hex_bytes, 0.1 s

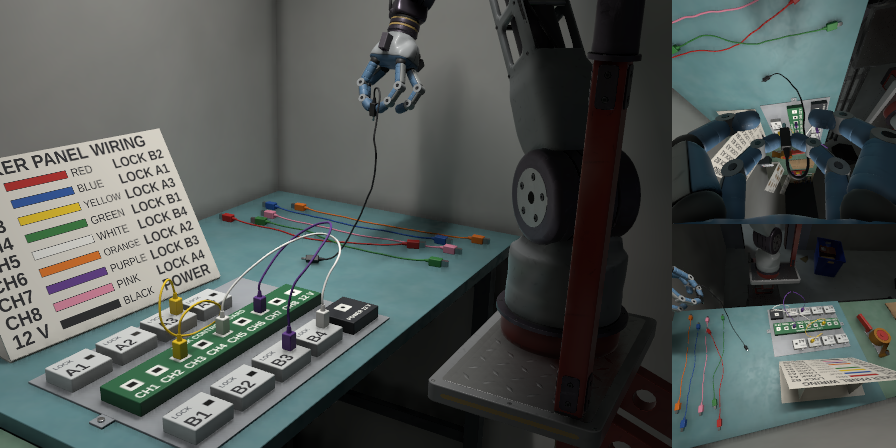R 87 247 1466, -28 89 -37, 77 -2 -64, 46, tips 18 -30 130, 18 32 130, -18 14 145, -18 -11 144. Base. Camera 533, 0 31 95, 100 -1 0

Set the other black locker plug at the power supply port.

7FC90D882804806819A22800800800800800800800800800800800800800800800
